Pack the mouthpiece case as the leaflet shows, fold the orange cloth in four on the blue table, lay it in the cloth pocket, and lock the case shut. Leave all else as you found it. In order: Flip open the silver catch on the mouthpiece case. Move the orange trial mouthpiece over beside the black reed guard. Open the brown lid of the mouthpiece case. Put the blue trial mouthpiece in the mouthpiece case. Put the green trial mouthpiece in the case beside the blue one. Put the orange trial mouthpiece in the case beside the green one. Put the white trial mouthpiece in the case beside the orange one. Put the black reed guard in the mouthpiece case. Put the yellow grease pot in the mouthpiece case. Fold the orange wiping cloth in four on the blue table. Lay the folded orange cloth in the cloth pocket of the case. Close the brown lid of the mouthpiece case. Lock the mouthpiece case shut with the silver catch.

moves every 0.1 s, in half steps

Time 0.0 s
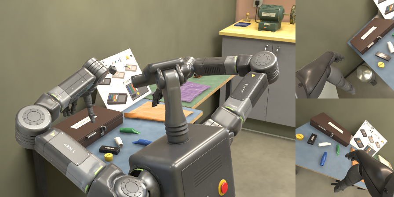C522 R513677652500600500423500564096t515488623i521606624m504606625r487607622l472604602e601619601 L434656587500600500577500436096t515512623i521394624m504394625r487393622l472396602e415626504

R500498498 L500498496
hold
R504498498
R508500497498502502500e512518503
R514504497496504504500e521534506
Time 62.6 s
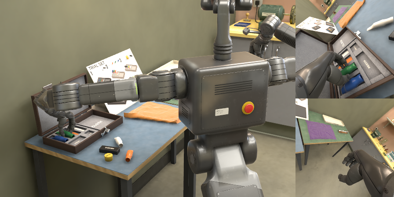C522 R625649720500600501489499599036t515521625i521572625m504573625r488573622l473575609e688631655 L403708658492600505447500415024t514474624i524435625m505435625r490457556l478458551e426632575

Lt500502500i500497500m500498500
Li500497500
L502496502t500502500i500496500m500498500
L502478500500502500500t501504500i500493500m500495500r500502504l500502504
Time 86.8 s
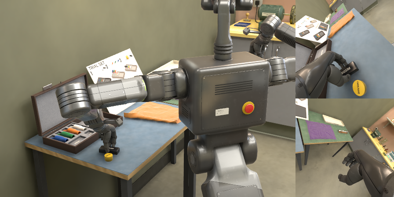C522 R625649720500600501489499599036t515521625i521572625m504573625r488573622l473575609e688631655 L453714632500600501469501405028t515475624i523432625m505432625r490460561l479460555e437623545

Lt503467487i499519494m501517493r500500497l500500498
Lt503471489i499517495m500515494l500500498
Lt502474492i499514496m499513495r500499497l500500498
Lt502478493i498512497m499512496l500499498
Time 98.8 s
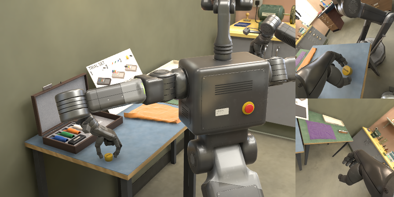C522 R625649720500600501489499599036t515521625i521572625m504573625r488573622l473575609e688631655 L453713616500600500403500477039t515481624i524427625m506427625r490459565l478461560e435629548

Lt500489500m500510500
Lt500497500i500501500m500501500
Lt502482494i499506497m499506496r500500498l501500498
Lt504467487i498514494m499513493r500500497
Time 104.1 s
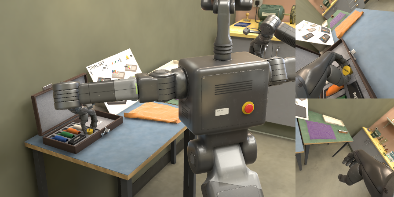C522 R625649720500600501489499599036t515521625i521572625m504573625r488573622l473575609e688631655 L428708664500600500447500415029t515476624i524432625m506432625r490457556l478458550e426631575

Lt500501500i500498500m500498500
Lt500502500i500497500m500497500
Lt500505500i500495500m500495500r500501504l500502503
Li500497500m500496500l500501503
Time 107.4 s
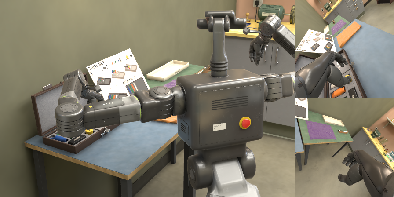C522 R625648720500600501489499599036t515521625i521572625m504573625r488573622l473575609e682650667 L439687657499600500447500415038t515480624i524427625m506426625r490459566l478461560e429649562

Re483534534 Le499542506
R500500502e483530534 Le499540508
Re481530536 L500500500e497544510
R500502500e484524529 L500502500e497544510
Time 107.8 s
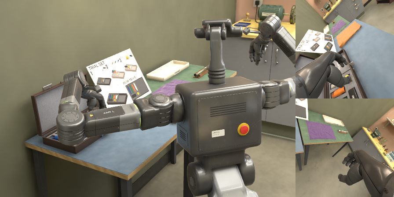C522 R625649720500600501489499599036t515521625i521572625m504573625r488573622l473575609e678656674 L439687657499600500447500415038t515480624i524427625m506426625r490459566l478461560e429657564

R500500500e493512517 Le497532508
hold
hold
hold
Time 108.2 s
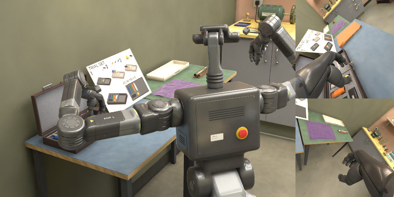C522 R625648721500600501489499599036t515521625i521572625m504573625r488573622l473575609e677658676 L438687658499600500447500415038t515480624i524427625m506426625r490459566l478461560e429661565

hold
hold
hold
hold
R486510501500506500500t500501500i500501500r500498500l500498500e498500504 L511502517t500497500i500503500m500503500
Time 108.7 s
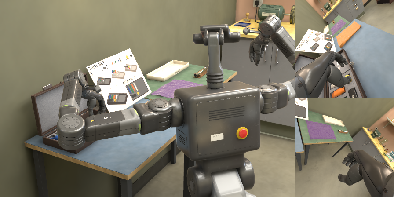C522 R625649721500600501489499599036t515521625i521572625m504573625r488573622l473575609e677658676 L438687658500600500447500415038t515480624i524427625m506426625r490459566l478461560e429661565

R466524503500512500500t500506499i500498500m500499500e497494506 L521504536500502498500t501492499m500503499r500500499l500499499
R440540507500518500500t500502500i500499500m500498500e487484515 L536508565500504500500t500498500i500502500m500502500r500501500
R424550508500524500500t500506499i500498500e480478524 L545510584500506500500t500494499i499503499m500503499r500500499
R412560509500528500500t501511497i500495499m500497499e467476537 L554514596500506500500t500502500i500501500m500501500r500501500l501500501
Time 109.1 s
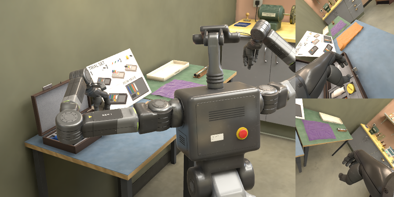C522 R615656721500600501500499600031t515525624i521571625m504571625r488571622l472573609e675655679 L445689668500600500445500416031t515475624i524430625m506429625r490460566l478461559e425659575

R410564510500530500500t500499500i500499500m500499500e456468544 L554514598500506500500
R410562510500530502500e448464547 L555510600500506500500i500499501
R410562508500530502500e438462549 L557512600500506500500i500499500
R410562508500530502500e428458550 L556510598502504500500r500499500
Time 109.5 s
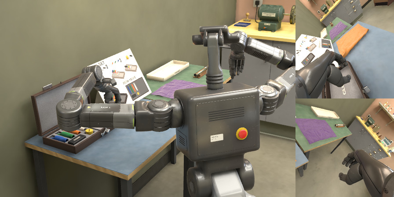C522 R597668723500600500520500598030t515525624i521570625m504570625r488571622l472573609e665648688 L455692688500600499442499419032t515477624i524430626m506430625r490460566l479461560e423657596

R412560507500530500500e422448547 L554510596502504500500
R410562506500532500500t500499500e411444544 L556512596502506500500e505494564
R410560506500530502500e401444539 L556512598502506500500e523496604
R410562508500530502500e393448535 L556512598500506500500e531498610
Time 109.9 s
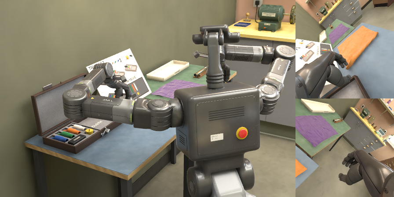C522 R579681725501600500540500592032t515524624i521570625m504570625r488571622l472573609e647638697 L466694707501600500439500421032t515477624i524430625m506430625r490460566l479461560e426655617

R412560507500530502500e386452528 L556508598500506500500
R414560507500530500500e379454520 L554508596502506500500
R414560505500530500500e377480520 L556510596502506502500
R414560507500530502500e381512522 L556512598502506502500
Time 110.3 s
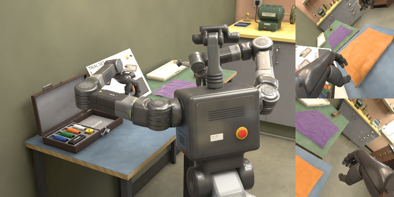C522 R562693727501600500558500582032t515523624i521570625m504570625r488571622l472573609e624630702 L477697727501600499436500423032t515477624i524430625m506430625r490460566l479461560e435655637

R418558507500528502500 L556510598502506500500
R436550505500520502500 L556512596500506500500
R456534502502512500500 L556508596502506500500
R480516500 L556510596502506502500
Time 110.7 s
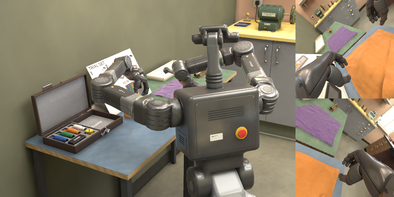C522 R548703729500600500569500572032t515523624i521570625m504570625r488571622l472573609e606636705 L488699747501600499432500426032t515477624i524430625m506430625r490460566l479461560e450656656

L552512590
R502498498 L542518569
L528522546502502500500
L512514521
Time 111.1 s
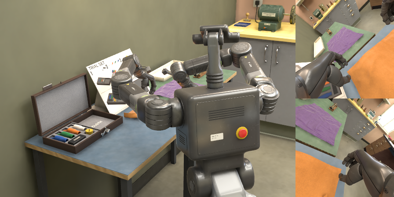C522 R547704729500600500570499572032t515523624i521570625m504570625r488571622l472573609e605636705 L496703761500600499431500428032t515477624i524430625m506430625r490460566l479461560e469659669

R500498498 L502504506
hold
hold
hold
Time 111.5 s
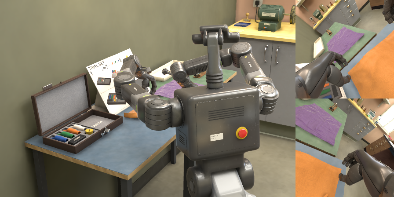C522 R547704729500600500570500572032t515523624i521570625m504570625r488571622l472573609e605636705 L496704762501600500431500428032t515477624i524430625m506430625r490460566l479461560e471659670

hold
hold
R502498500 L499498494
hold
hold
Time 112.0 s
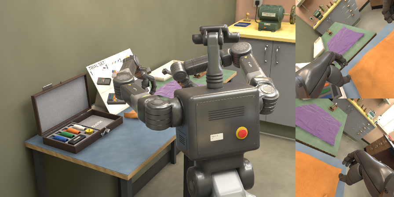C522 R547704729500600500570500572032t515523624i521570625m504570625r488571622l472573609e605636705 L496704762501600500431500428032t515477624i524430625m506430625r490460566l479461560e470659670

R502498498 L504496496
hold
hold
R502514496 L500514496
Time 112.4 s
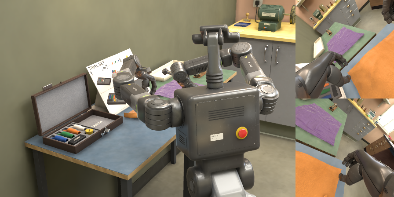C522 R547704729500600500570500572032t515523624i521570625m504570625r488571622l472573609e605637705 L497704762501600500431500428032t515477624i524430625m506430625r490460566l479461560e470659670

R504530496 L502530496
R503544494 L502544496
R504544496 L504544498
R502536496e496518504 L502538498
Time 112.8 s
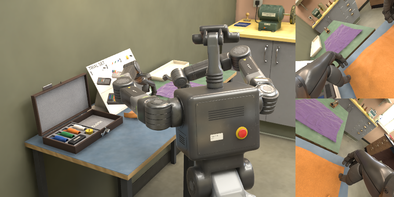C522 R548713728500600500570500572032t515523624i521570625m504570625r488571622l472573609e605641706 L497713762501600500431500428032t515477624i524430625m506430625r490460566l479461560e469663669

R502526496e494512502 L502526496
R500512498e496504500 L502510496
L502502496
hold
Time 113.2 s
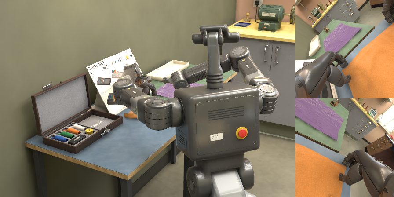C522 R548715728500600500570499572032t515523624i521570625m504570625r488571622l472573609e604642706 L497715762501600500431500428032t515477624i524430625m506430625r490460566l479461560e469665669

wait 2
R502500498 L502498498
R502502498 L502502498
R502504498 L500504498
R502506498 L500506496
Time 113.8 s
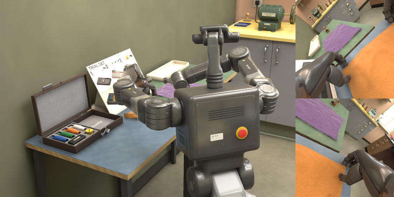C522 R548715728500600500570500572032t515523624i521570625m504570625r488571622l472573609e604642706 L497716762501600500431500428032t515477624i524430625m506430625r490460566l479461560e470666669

Rt500504500i500496500m500495500r500495500l500495500 Lt500496500i500504500m500504500
L500506498
Ri500496500m500495500r500495500l500495500 Li500504500
Rt500504500i500496500m500495500r500495500l500495500 Lt500497500i500504500m500504500
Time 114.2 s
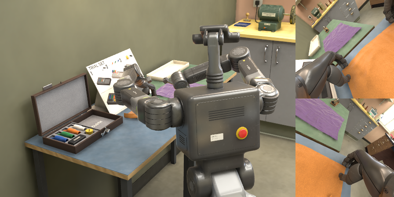C522 R548715728500600500569500572026t515525624i521566625m504565625r488566622l472568609e604642706 L497716761500600500431500428027t515475624i524433625m506434625r490460566l479461560e470666670

Ri500496500m500495500r500495500l500495500 Lt500497500i500504500
Rt500505500i500496500m500495500r500495500l500495500 Lt500496500i500505500m500504500
Rt500505500i500496500m500495500r500495500l500495500 Li500505500m500504500
Rt500506500i500496500m500495500r500495500l500495500 Lt500495500i500505500m500504500
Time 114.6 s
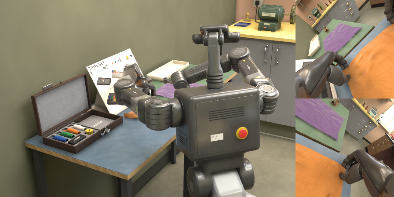C522 R547715728500600500569500572019t515527625i521562625m504560625r488560622l472562609e604642706 L497716761500600500431500428021t515474624i524438625m506438625r490460566l479461560e471666670

R504504500t500506500i500496500m500495500r500495500l500495500 Li500505500m500504500
Rt500507500i500496500m500495500r500494500l500495500 L502504498t500495500i500505500m500504500
Rt500507500i500496500m500495500r500494500l500495500 Lt500495500i500505500m500504500
Rt500507499i500495500m500495500r500494500l500495500 Lt500494500i500505500m500504500
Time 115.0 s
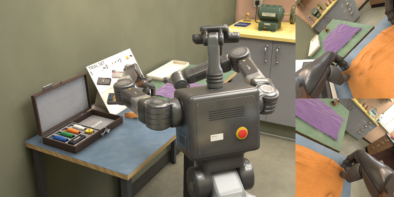C522 R548715728500600500570500572009t515531625i521557625m504554626r488553622l472556609e604642706 L497715761500600500431500428012t515471624i524444626m506443625r490460566l479461560e470666670

R504504500500500500500t500508499i500495500m500495500r500494500l501495500 Lt500494500i500506500m500504500
Rt500502499i500495500m500494500l501495500 Lt500494500i500506500m500504501
Ri500494500 Lt500494500i500507499m500504501
Ri500494499l500497500 Lt500494500m500505500
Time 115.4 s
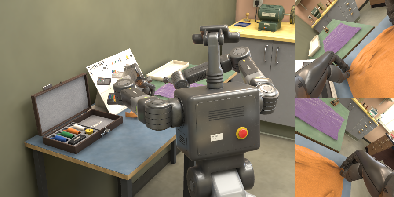C522 R548715728499600500570500572001t515534625i521552626m504547626r488547622l473550609e605642706 L497715762500600500431500428002t515466625i524450626m506448626r490460566l479461560e470666669

R502504498t500509498m500498499 Lm500506499
Rt502525491i499489494m501494496 Lt502482494i497508497m500507496r500500499l500500498
R502506498t505539481i498482490m501490494 Lt504467485i494515493m499514491r500500497
Rt505542477i497479488m501488493 Lt506457475i491521489m498519486l500500497
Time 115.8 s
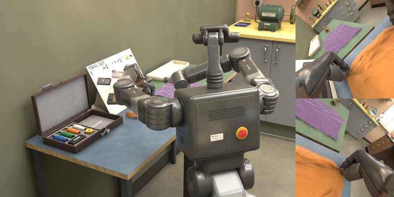C522 R548716728499600500570500572000t516538624i522551625m505547625r488547622l472549609e605642706 L497715762501600500431500428000t515464625i524452625m506451625r490460565l479461559e470666669

R502504498 Lt506457476m498519488r500500497
Lr500500497l501500497
Ri497477488 Lr500500497
Ri497476488 Lr500500497l501499498
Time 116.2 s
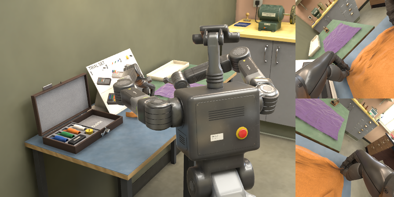C522 R548716728499600500570500572000t516539624i522552626m504546625r488547622l472549609e605642706 L497715762501600500431500428000t515463625i525452625m506454624r490460561l479461556e470666669

Lr500500497l500500498
R502502498 L500502498l500500498
R502492498 L500492498r500499497l500500498
R502478498 L500480498l500499498
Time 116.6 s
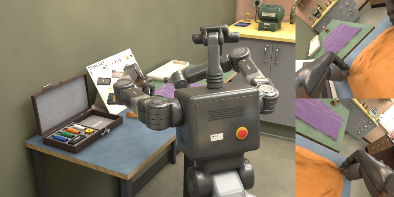C522 R548715728500600500570500572000t516540624i522552626m504546625r488547622l472549609e605642706 L497715762501600500431500428000t515462625i525452625m506454624r491459558l479460553e470666669

R502464498 L500466498
R502460496t505538478 L502460496r499499499l500499499
R502470496 L502472496l500499499
L502486496r499499499
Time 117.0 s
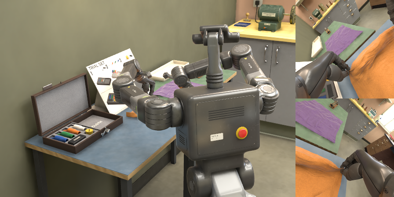C522 R548709728500600500570500572000t516540624i522552626m504546625r488547622l472549609e606639706 L497709762500600500431500428000t515462625i525452625m506454624r490458556l478459551e469663669

R500498500 Lr500498499
hold
hold
hold
R500480496 L499482492
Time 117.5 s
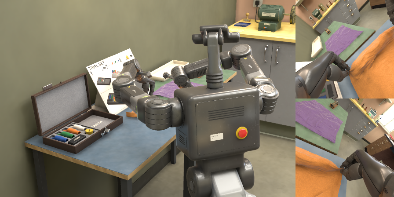C522 R548709728500600500570500572000t516540624i522552626m504546625r488547622l472549609e606639706 L497709762501600500431500428000t515462625i525452625m506454624r490457556l478458551e469663669

R498460494500496500500e501478494 L495462486500498500500
R493434493500490500500 L486434471500490500500
R489420491500482500500 L474418456500482500500
R487408491500478500500e506430473 L467406447500476500500e430448452
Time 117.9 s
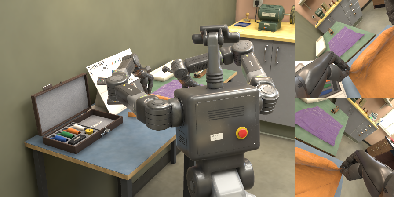C522 R547698727500600500565500576000t516540623i522552626m504546625r488547622l472549609e607633704 L494698757500600500435500424000t515462625i525452625m506454624r490457556l478458551e461657665

R487404493500474500500e507428469 L465404443500474500500e435444449
R488402499500472500500 L467404441500472500500e443442445
R486406505500468500500 L467406439498468500500
R485408515500464500500 L467408439498464500500
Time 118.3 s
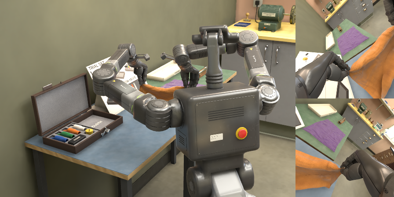C522 R544680727500600500549500587000t516540623i522552626m504546625r488547622l472549609e610621698 L487680746500600500451501413000t515462625i525452625m506455624r490457556l478458551e449646653

R486418519500462500500 L467416441498462500500
R484424525500460500500 L469422442500462500500
R482430528502460500500 L473428446500462500500
R481436532502460500500 L478436448498460500500
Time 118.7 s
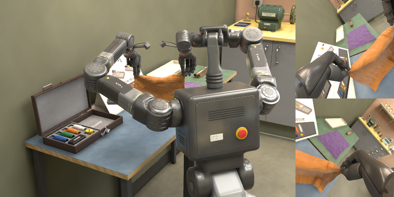C522 R540665732500600500525500597000t516541623i522552626m504546625r488547622l472549609e613618697 L480665735500600501475501403000t515462625i525452625m506455624r490457556l478458551e442638643

R479440532502460500500 L482440449498460500500e488460459
R475450532500460500500 L486450449500460500500e491462463
R473460532500460500500 L488458451500460500500e493466464
R471468533500460500500 L492466453500460500500
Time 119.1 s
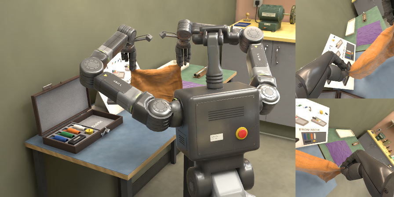C522 R535654738501600500498500600000t515541623i522552626m504546625r488547622l472549609e612617696 L477655725500600501502501400000t515462625i525451625m505455624r490457556l478458551e440630635

R469476535500460502500 L494474454498460500500
R467482535502460502500 L498480458498460500500
R465488535502460502500 L503486460498460500500
R463492531502460500500 L507492459498460500500
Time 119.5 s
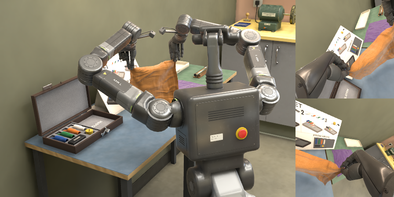C522 R528651745500600500471500596000t515541623i522552626m504546625r488547622l472549609e609621698 L476651717501600500529500404000t515461625i525451625m505455623r490457556l478458551e439626631

R460494529500460500500 L507492461500462502500
R458492528500460500500 L509492463500462502500
R456494526500460502500 L511492465500460500500
R454492524502460502500 L515492467498460500500e518472504
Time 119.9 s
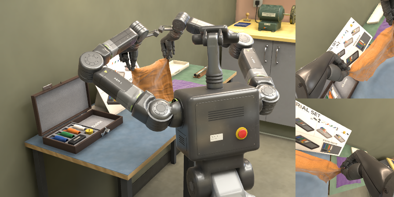C522 R519650751501600500447501585000t515541623i522552626m504546625r488547622l472549609e601625700 L477650710500600500553500415000t515461624i525451625m505456623r490457556l478458551e441623629

R456494522502462500500 L516492471498462500500e521472506
R463492517502470500500 L514492479498470500500
R473496510500478500500 L511496485500478500500
R486496505 L507496491
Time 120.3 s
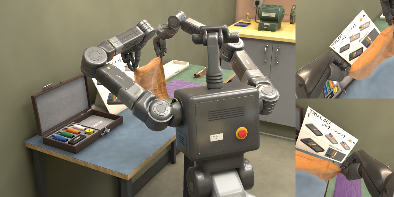C522 R511649755501600500430500572000t515541623i522552626m504547625r488547622l472549609e591628699 L479649705500600500570500429000t515461624i525451625m505456623r490457556l478458551e444618630

hold
R504498498502500502500
hold
hold
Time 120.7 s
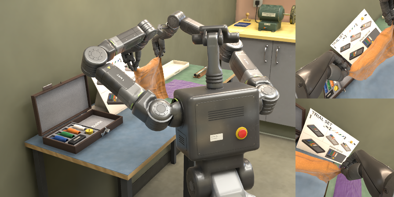C522 R511649755500600501429500570000t515541623i522552626m504547626r488547622l472549609e590628699 L479649705500600500571500430000t515461624i525451625m505456623r490457556l478458551e444618630

hold
hold
hold
L504498500
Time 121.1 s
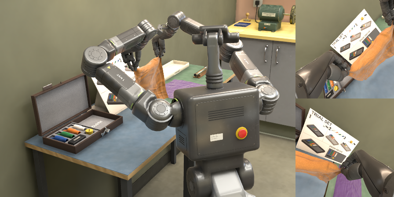C522 R511649756500600501429500570000t515541623i522552626m504547626r488547622l472549609e590628699 L479649705500600500571500429000t515461624i525451625m505456623r490457556l478458551e444618630

R504496498
hold
hold
R504498498
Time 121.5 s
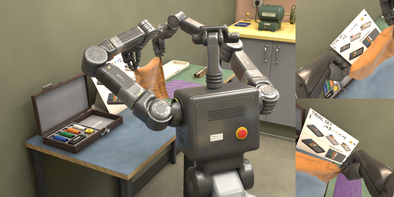C522 R511649755500600501429500570000t515541623i522552626m504547626r488547622l472549609e590628699 L479649705500600500571500429000t515461624i525451625m505456623r490457556l478458551e444618631

hold
hold
hold
hold
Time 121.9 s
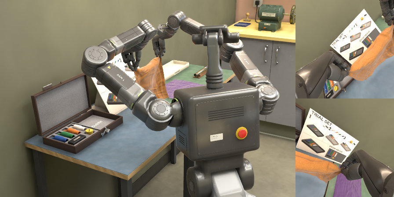C522 R511649755500600501429499570000t515541623i522552626m504547626r488547622l472549609e591628699 L479649705500600500571500429000t515461624i525451625m505456623r490457556l478458551e444618631

R504500498 L504500498
R508514495 L508514495
R513530493 L513528493
R521542488 L521540488
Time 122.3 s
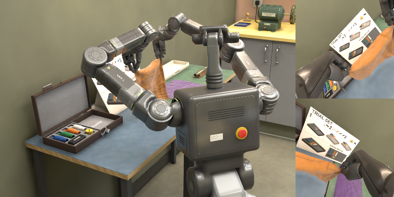C522 R512652755500600501429500570000t515541623i522552626m504547626r488547622l472549609e593629700 L480652704500600500571500429000t515461624i525451625m505456623r490457556l478458551e444619631

R529544484e554514518 L529544484
R540538477 L540540475
R550530470 L548532470
R553532465 L553532467
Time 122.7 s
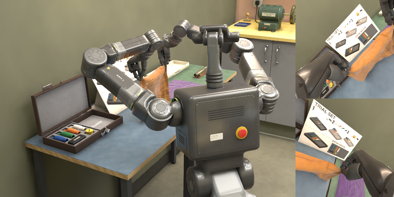C522 R518660751500600501429499571000t515541623i522552626m504547626r488547622l472549609e606632703 L487660700500600500571500429000t515461624i525451625m505456623r490457556l478458551e444620633

R551534468498498500500 L552534470
R548542470 L548542470e515496517
R546550472 L546548472
R544558474e554520501 L542556472
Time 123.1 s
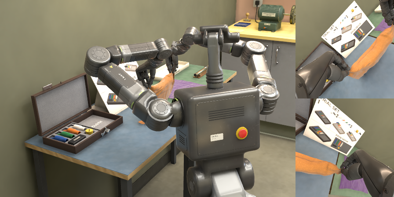C522 R528669745500600500429500570000t515541623i522552626m504547626r488547622l472549609e619636705 L496669695500600500571500429000t515461624i525451625m505456623r490457556l478458551e446620636

R540558475e552522500 L540558475
R538560475e548522498 L538560475
R538564475e542532500 L538562475
R538558477e544526496 L538560477
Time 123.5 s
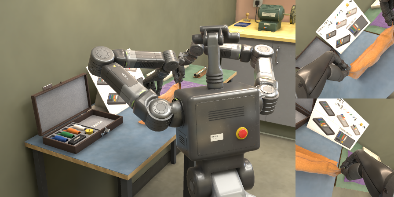C522 R535681741500600501429500570000t515541623i522552626m504547626r488547622l472549609e629640704 L504681690500600500571500429000t515461624i525451625m505456623r490457556l478458551e450621642

R536560477 L536562475
R530550479 L530552479
R525540482 L525540484
R515522489 L513522489
